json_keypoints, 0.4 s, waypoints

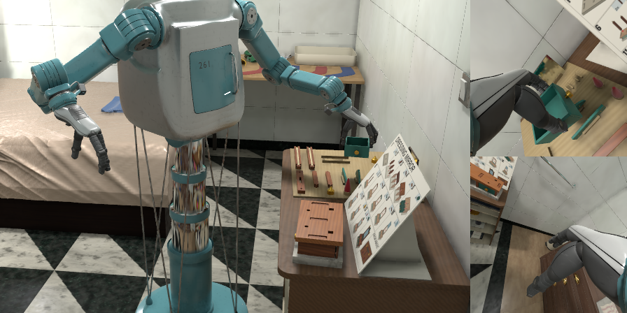R 189 -540 333, -1 1 -100, 100 -1 -1, 96, tips 15 -12 123, 21 106 124, 4 106 125. L 426 429 162, -2 10 -99, -90 -43 -2, 81, tips 15 1 125, 21 -94 126, 4 -95 125. Base. Camera 1206 -1256 832, -58 73 -38, 78 63 1
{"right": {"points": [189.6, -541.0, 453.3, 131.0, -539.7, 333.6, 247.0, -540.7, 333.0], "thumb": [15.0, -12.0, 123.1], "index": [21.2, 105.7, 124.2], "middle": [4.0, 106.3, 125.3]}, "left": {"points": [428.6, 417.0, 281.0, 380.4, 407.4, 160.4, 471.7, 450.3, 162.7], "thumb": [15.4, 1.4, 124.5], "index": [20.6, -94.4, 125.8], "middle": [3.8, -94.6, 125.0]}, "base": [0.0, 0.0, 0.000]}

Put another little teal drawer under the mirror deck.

{"right": {"points": [189.5, -541.1, 453.0, 130.8, -539.8, 333.3, 246.8, -540.8, 332.7], "index": [21.2, 105.6, 124.3]}, "left": {"points": [393.1, 269.2, 297.8, 352.5, 282.6, 177.6, 438.9, 284.1, 179.7], "thumb": [15.2, -14.5, 125.6], "index": [20.3, -85.4, 126.8], "middle": [4.0, -88.0, 125.0]}, "base": [0.1, 0.1, 0.000]}
